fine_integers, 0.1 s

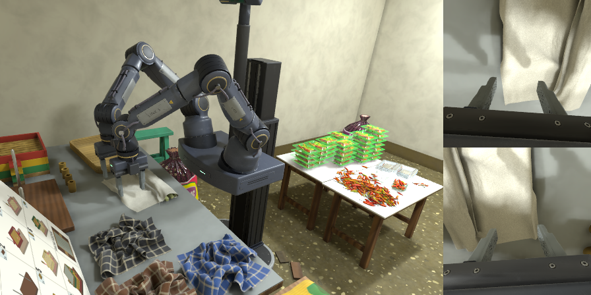R 510 -41 832, -6 0 -100, 100 3 -6, 64. L 507 107 831, -5 0 -100, -100 -3 5, 64. Base. Camera 837 997 1390, -57 -72 -39, -80 59 7
51003,-4123,83152,-21569,-22266,606,6405,50691,10747,83080,22279,-21620,-535,6439,0,0,0

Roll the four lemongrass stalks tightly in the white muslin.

51725,-4133,82725,-21592,-22281,571,6405,51372,10809,82723,22301,-21630,-521,6439,6,7,-1
